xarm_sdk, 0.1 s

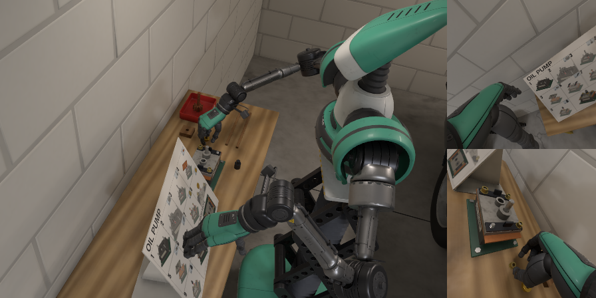R 446 -221 45, 0 1 -100, 83 55 0, 11, tips 15 28 124, 16 65 125, 7 43 74, -10 40 66, -21 39 60. L 373 465 342, 0 0 -100, -100 0 0, 96, tips 15 12 123, 21 -106 124, 4 -106 125, -13 -107 122, -28 -104 102. Base. Camera 390 1023 1132, 0 -74 -67, -99 -9 11
right.set_servo_cartesian([445.5, -221.3, 44.6, 179.7, -0.3, 123.6])
right.set_gripper_position(97)
right.move_thumb(14.7, 28.4, 123.9)
right.move_index(15.6, 65.2, 125.1)
right.move_middle(6.5, 43.5, 74.3)
right.move_ring(-9.6, 40.4, 65.7)
right.move_little(-21.3, 39.0, 59.6)
left.set_servo_cartesian([372.8, 465.1, 342.1, -179.9, 0.0, -90.0])
left.set_gripper_position(850)
left.move_thumb(15.0, 12.0, 123.1)
left.move_index(21.1, -105.6, 124.2)
left.move_middle(4.0, -106.2, 125.3)
left.move_ring(-12.6, -106.9, 121.5)
left.move_little(-28.1, -104.4, 102.2)
base.move(0.0, 0.0, 0.0)

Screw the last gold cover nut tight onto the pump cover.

right.set_servo_cartesian([445.0, -222.9, 36.4, 179.8, -0.2, 123.6])
right.set_gripper_position(98)
right.move_thumb(14.8, 28.2, 123.9)
right.move_index(15.4, 65.0, 125.1)
right.move_middle(6.5, 43.4, 74.3)
right.move_ring(-9.6, 40.4, 65.8)
right.move_little(-21.0, 39.0, 59.2)
left.set_servo_cartesian([373.0, 465.5, 341.9, -179.9, 0.0, -90.0])
base.move(-0.1, -0.1, 0.0)
